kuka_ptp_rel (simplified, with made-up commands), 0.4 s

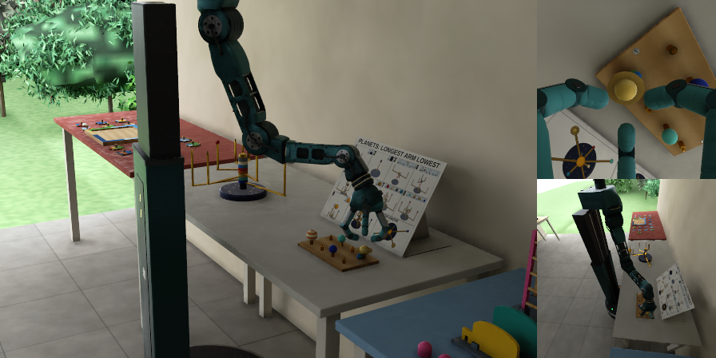R joints 43 15 76 -12 -53 -161, 399 -325 68, 0 0 -100, -53 85 0, 39, tips 0 -28 136, 24 14 136, -24 14 137. Torso joints 772. Base. Camera -468 -1933 769, 32 90 -28, 94 -34 0

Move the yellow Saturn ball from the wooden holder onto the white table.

PTP_REL {A1 0.04, A2 1.06, A3 -7.50, A4 -1.42, A5 6.20, A6 2.21}
GRIP(38.9)
